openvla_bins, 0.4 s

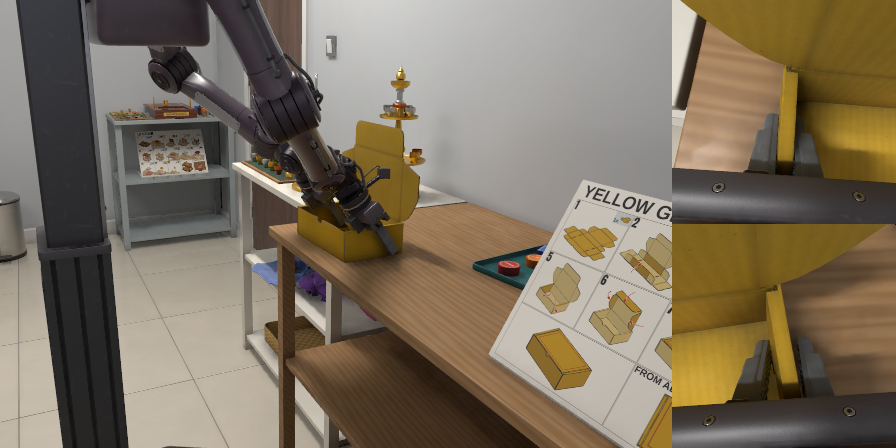R 117 52 1365, 55 76 34, 39 13 -91, 23. L 8 -13 1556, 50 70 51, 49 26 -83, 9. Base. Camera 456, 2 -96 -28

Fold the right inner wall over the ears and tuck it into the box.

131 110 126 130 122 135 46 130 129 132 128 126 128 1 128 128 128
